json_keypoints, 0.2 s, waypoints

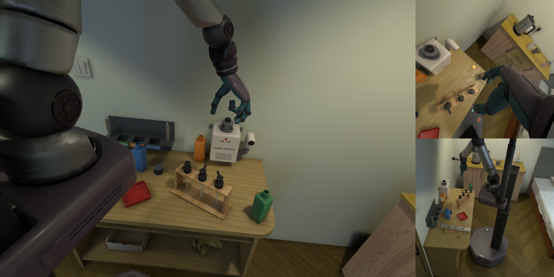R 456 -191 373, -11 26 -96, 37 -88 -29, 64, tips 15 7 124, 24 87 125, 6 86 125, -10 40 66, -21 39 60. Base. Camera -127 -327 676, 79 25 -55, 35 -93 8
{"arm": {"points": [469.9, -222.2, 487.7, 440.4, -153.4, 384.9, 472.0, -227.9, 360.6], "thumb": [15.0, 7.2, 124.4], "index": [23.9, 86.8, 125.5], "middle": [6.0, 86.5, 125.4], "ring": [-9.8, 39.8, 66.1], "little": [-21.5, 39.3, 60.0]}, "base": [0.0, 0.0, 0.000]}

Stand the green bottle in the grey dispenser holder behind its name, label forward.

{"arm": {"points": [454.0, -266.4, 440.3, 443.0, -201.3, 331.5, 456.0, -283.3, 314.1], "thumb": [15.1, 6.9, 124.4], "index": [23.9, 86.5, 125.5], "middle": [6.0, 86.1, 125.4], "ring": [-9.9, 39.7, 66.0], "little": [-21.0, 39.3, 59.3]}}
